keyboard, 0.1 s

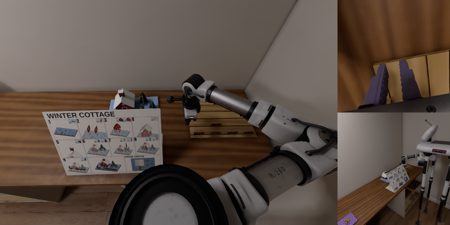R 88 570 386, 0 100 0, -4 0 100, 18. Base. Head 0 53. Camera 666, 0 80 61, 100 0 0

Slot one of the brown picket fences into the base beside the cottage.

> d14 f3 s8 e1
